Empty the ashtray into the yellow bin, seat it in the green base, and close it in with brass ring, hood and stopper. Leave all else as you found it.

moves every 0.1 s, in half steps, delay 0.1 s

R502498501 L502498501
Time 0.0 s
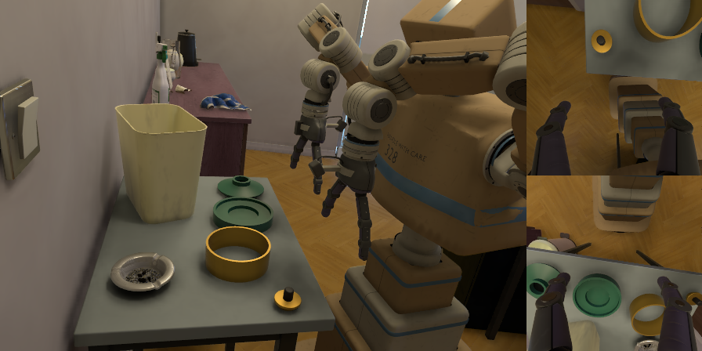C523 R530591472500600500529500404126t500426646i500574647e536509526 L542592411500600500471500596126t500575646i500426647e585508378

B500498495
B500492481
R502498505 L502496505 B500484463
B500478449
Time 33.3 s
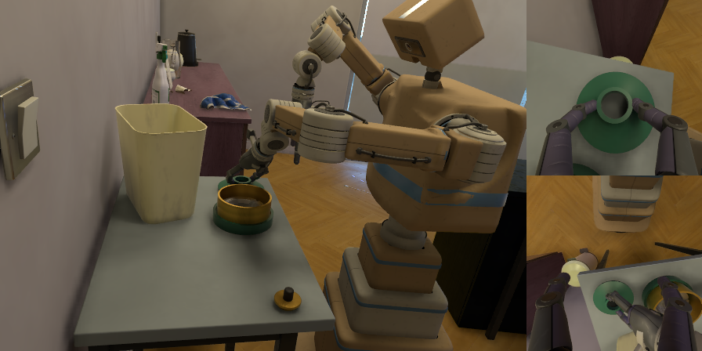C523 R528591517500600500498500400126t500426646i500574647e550509567 L493616516471578555588500547047t500532646i500469646e531551427

L503450496
L504424489
L506410469
L507418444500498500500
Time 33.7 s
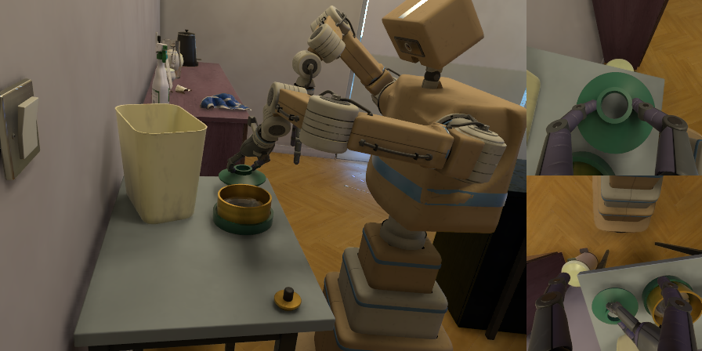C523 R528591517500600500498500400126t500426646i500574647e550509567 L494605514471578555588500547047t500532646i500469646e531545425

L507434422500496500500
L510454406500494500500
L510474396500494500500
L511490394500494500500
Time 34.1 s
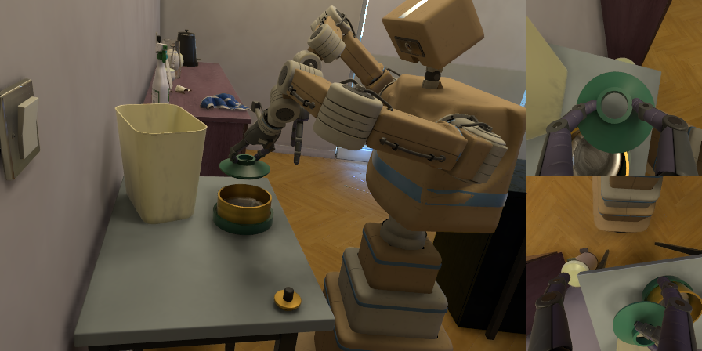C523 R528591517500600500498500400126t500426646i500574647e550509567 L495593499469578554587500550047t500532646i500469646e535538411

L509502402500494498500
L509514412498494498500
L506520438498496500500
L505520466500496500500
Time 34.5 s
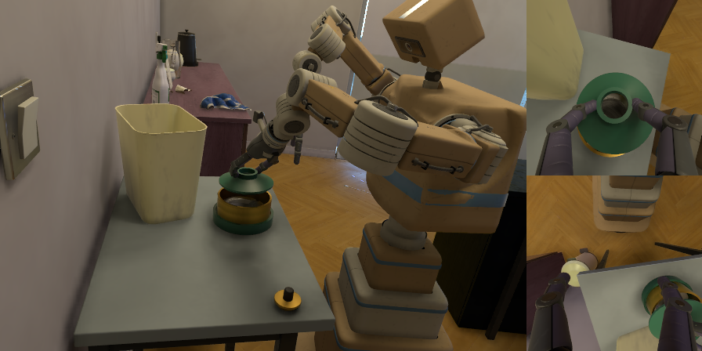C523 R528591517500600500498500400126t500426646i500574647e550509567 L496595476467578553584499554047t500532646i500469646e543540392

L503514486
hold
hold
hold
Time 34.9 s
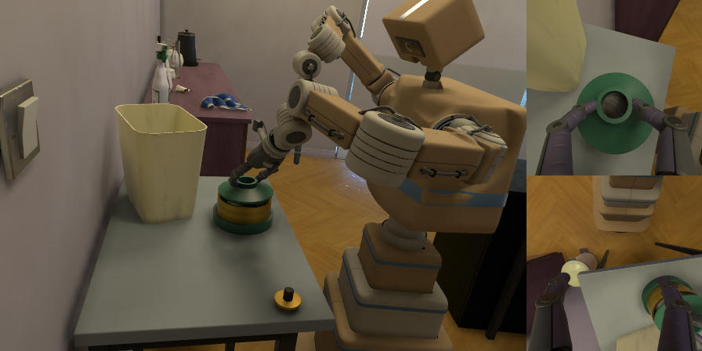C523 R528591517500600500498500400126t500426646i500574647e549509567 L496598473466578552583499555047t500532646i500469646e545543388

hold
hold
L501496504
hold
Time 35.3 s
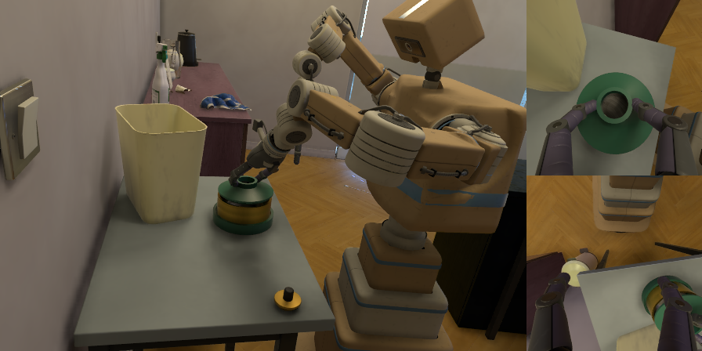C523 R528591517500600500498500400126t500426646i500574647e550509567 L496598473466578552583499555047t500532646i500469646e545543388

hold
hold
L504498503500500502500
L504500503499500504500
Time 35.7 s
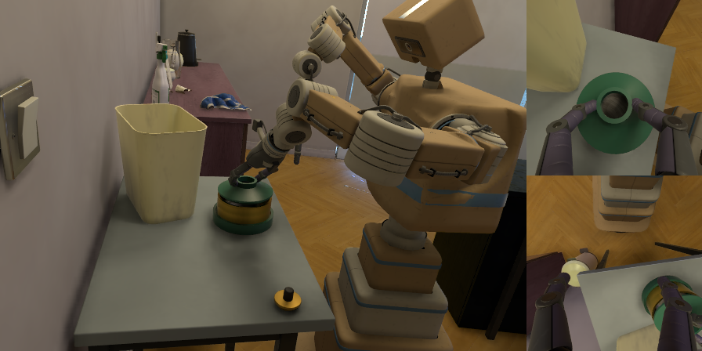C523 R528591517500600500498500400126t500426646i500574647e550509567 L496598473466578552583499555047t500532646i500469646e545543388

L504504503501500504500
L504506501
L504508501
L502508500
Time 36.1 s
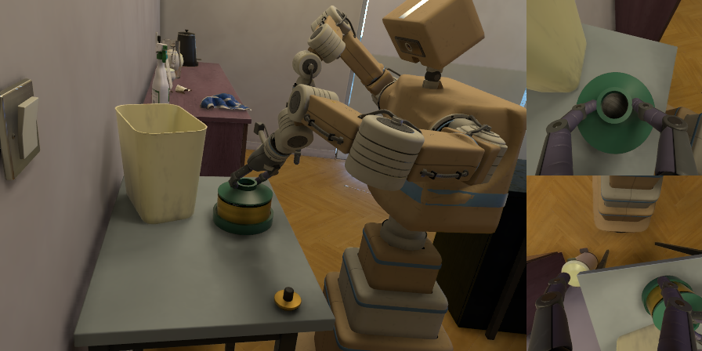C523 R528591517500600500498500400126t500426646i500574647e550509567 L497600473464577553583501555047t500532646i500469646e545544388

L502506500
L502506500
L504504503
L504496501
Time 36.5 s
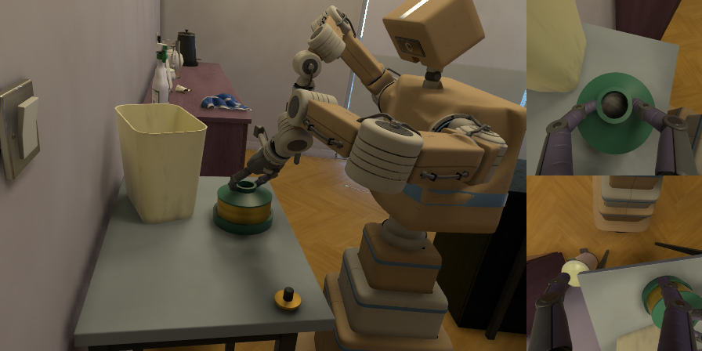C523 R528591517500600500498500400126t500426646i500574647e550509567 L496601473464577553583501555047t500532646i500469646e545545387

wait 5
Lt500488497i500517496
L502496502t500496499i500506499
L502494502t500501500i500499500
L502492502t500503500i500497500
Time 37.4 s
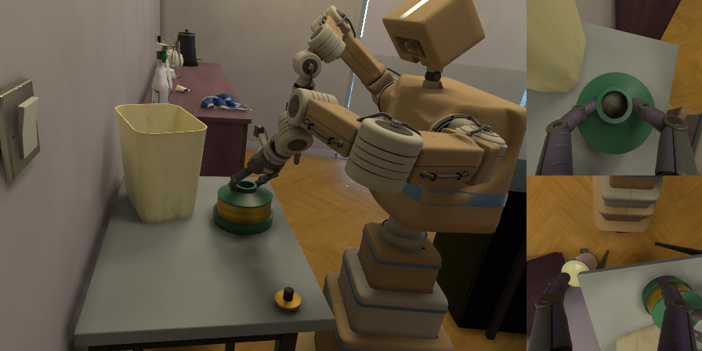C523 R528591517500600500498500400126t500426646i500574647e549509567 L496601473464577553583501555047t500532646i500469646e545545388

L503482496t500505500i500495500
L507476487498498500500t500513500i500487500
L512478458498492500500t500510500i500489500
L516484430498488498500i500492500
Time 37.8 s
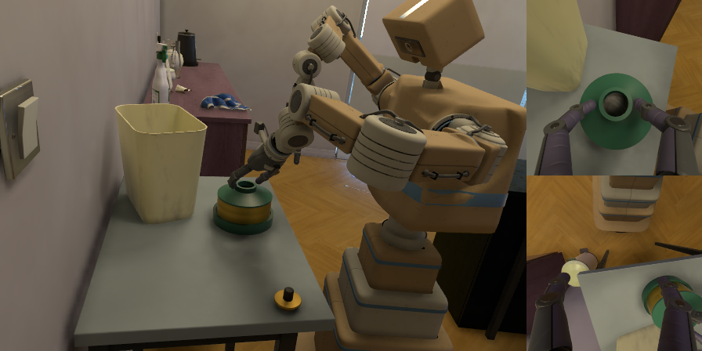C523 R528591517500600500498500400126t500426646i500574647e550509567 L497598472464577552583501556059t500539646i500463646e546544387

L522492409498484498500t500501500
L526502401496480497500
L527508403497478495500
L530510402497478495500
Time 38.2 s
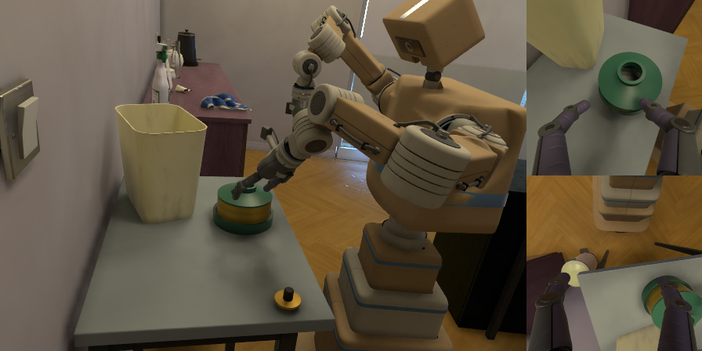C523 R528591517500600500498500400126t500426646i500574647e549509567 L501597453459578547576501565073t500545646i500456646e558544375

L532512402497476495500
L534512403495474495500
L535514403495474495500
L535516405495474495500
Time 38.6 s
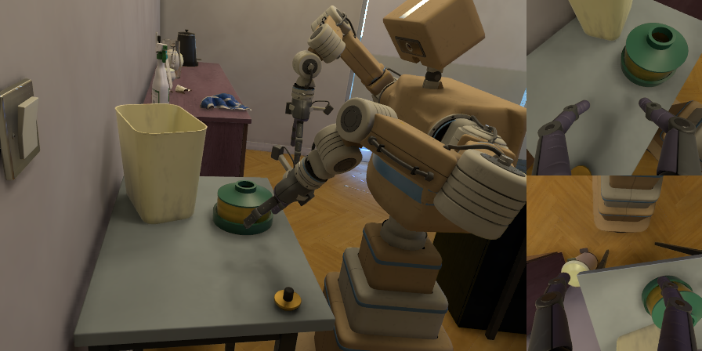C523 R528591517500600500498500400126t500426646i500574647e549509567 L507600430454581537563500578073t500545646i500456646e574548364

L537518403495472495500
L539518408497470495500
L539516418497472495500
L534514433497476495500
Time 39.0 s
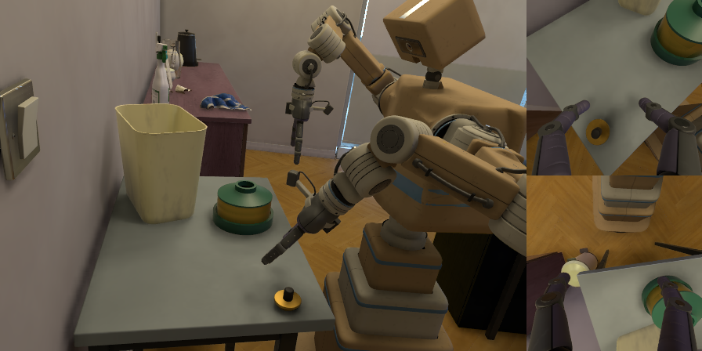C523 R528591517500600500498500400126t500426646i500574647e549509567 L515605409450583525545500589073t500545646i500456646e591552358

L523514456497484495500
L515514474498490498500
L508506489
L504498499498498500500
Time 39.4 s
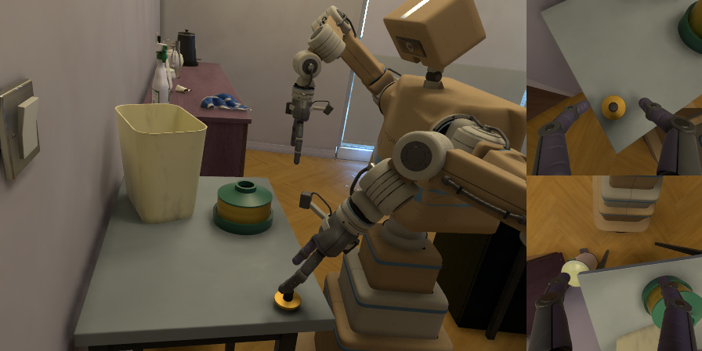C523 R528591517500600500498500400126t500426646i500574647e549509567 L520609398450585518533500595073t500545646i500456646e600554357

L502496502
hold
L502498502t500494500i500506500
L502506502t500488500i500512500
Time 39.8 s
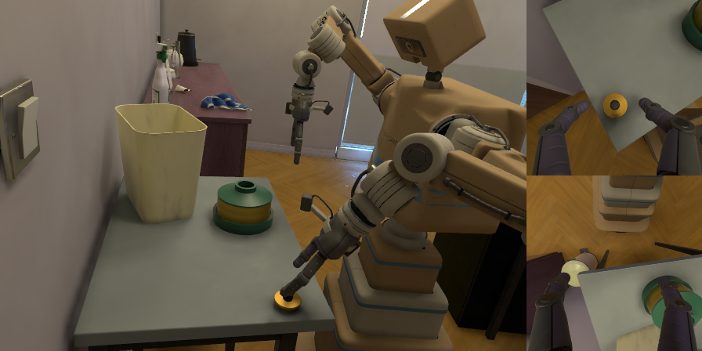C523 R528591517500600500498500400126t500426646i500574647e549509567 L520609397450585516532500595073t500545646i500456646e600554357

L502516502502500500500t500488500i500512500
L502526502t500488500i500512500
L502532502t500499500i500502500
L502526502t500494499i500509499
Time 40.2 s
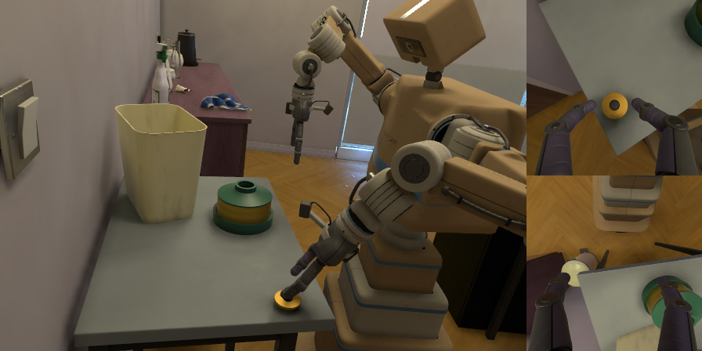C523 R528591517500600500498500400126t500426646i500574647e549509567 L520613397450585517532500595049t500533646i500467647e600555357

L502516500t500496500i500505500
hold
Lt500497500i500504500
L502496502t500492498i500513497
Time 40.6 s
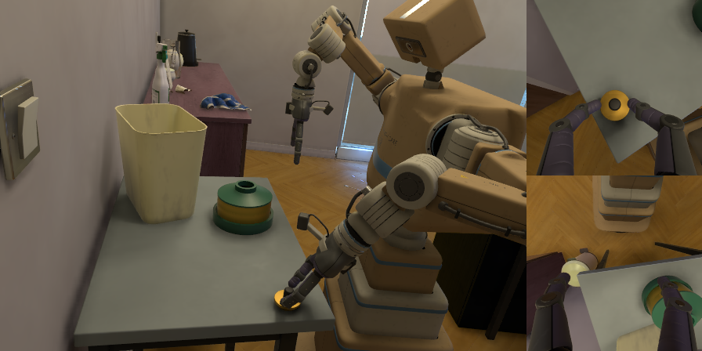C523 R528591517500600500498500400126t500426646i500574647e549509567 L520618397450585517532500595037t500527646i500473646e601555357

Lt500499500i500501500
Lt500496501i500504501
Lt500498501i500502501
Lt500496501
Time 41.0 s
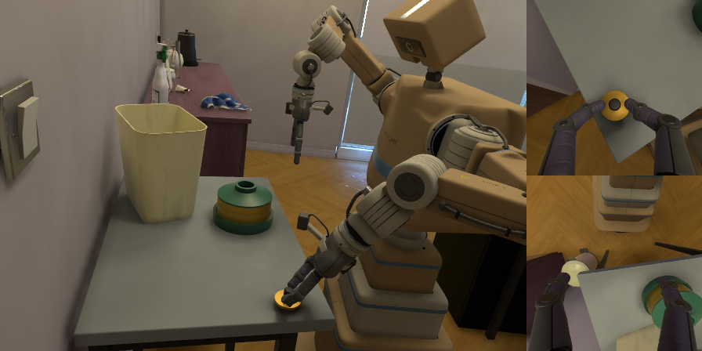C523 R528591517500600500498500400126t500426646i500574647e549509567 L520618397450585517532500595028t500524646i500478646e601555357

Lt500495500i500505500
Lt500495500i500504500
Lt500494499i500504500
Lt500494500i500505500
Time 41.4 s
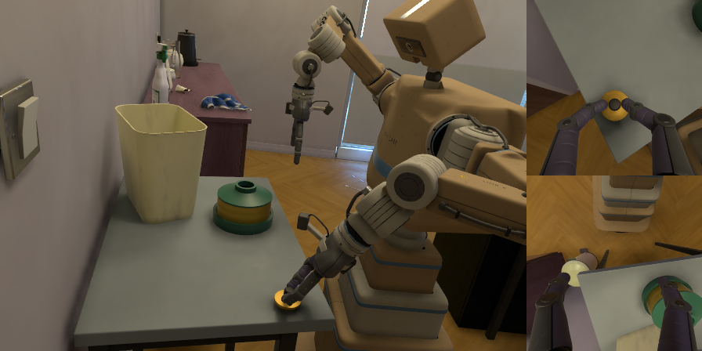C523 R528591517500600500498500400126t500426646i500574647e549509567 L520618397450585517532500595018t500518646i500483646e601555357

Lt500499500i500501500
Lt500496498i500507497
Lt500493497i500512495
Lt500490496i500515494
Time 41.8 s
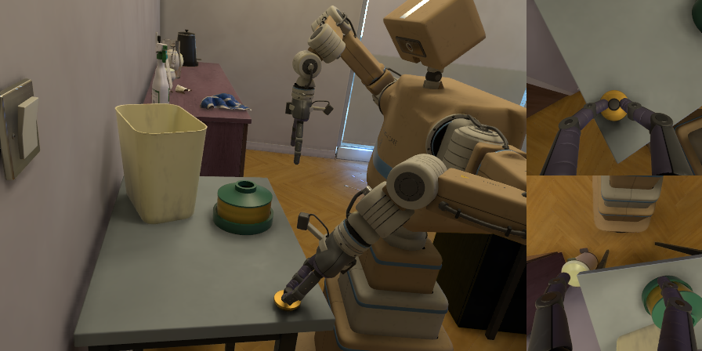C523 R528591517500600500498500400126t500426646i500574647e549509567 L520618397450585517532500595014t500516646i500485646e601555357

hold
L502494502t500490496
L501482504
L500466508500502502500
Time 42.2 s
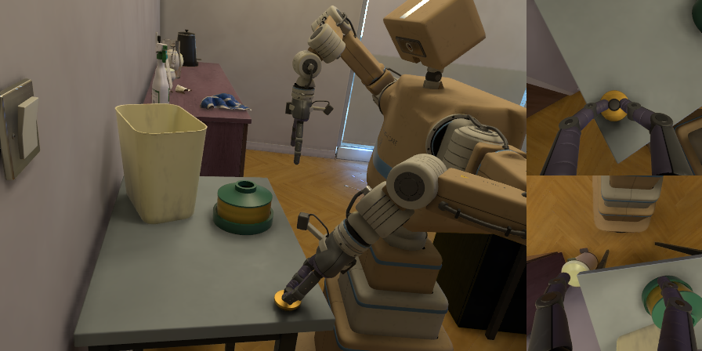C523 R528591517500600500498500400126t500426646i500574647e549509567 L520617397450585517532500595013t500515646i500486646e601555357

L493448523500508500500
L483436544500514500500
L473438564500520500500
L468444577500524500500e423470517
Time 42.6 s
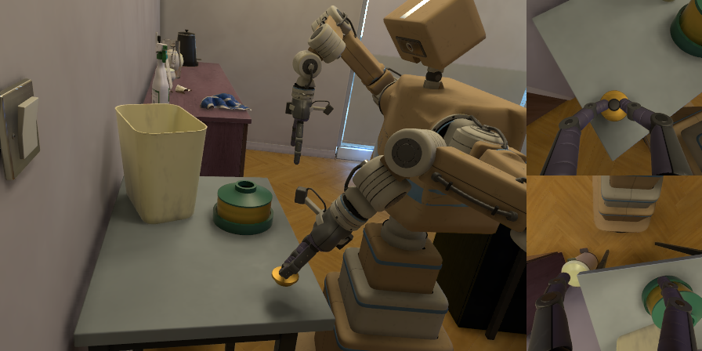C523 R528591517500600500498500400126t500426646i500574647e549509567 L518608402450584520537500593013t500515646i500485646e596553358

L468452588500528500500e418464525
L468456590500528502500
L470464592500526502500
L469466596500526500500
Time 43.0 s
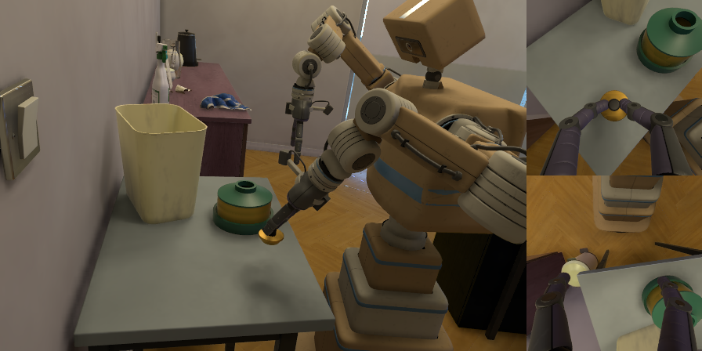C523 R528591517500600500498500400126t500426646i500574647e549509567 L510597423456584530557500582013t500515646i500485646e579546362

L471470594500526500500
L473472597502526502500
L473476597502524502500e437474553
L475480597500522500500
